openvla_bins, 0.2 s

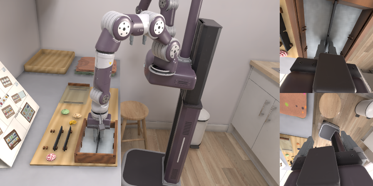R -16 -366 1538, -12 87 47, 87 -14 47, 94. L -184 203 943, -12 87 48, 99 8 12, 18. Base. Camera 1488, 12 -87 -47

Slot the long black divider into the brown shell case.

128 128 128 128 128 128 255 128 128 128 128 128 128 119 128 128 128
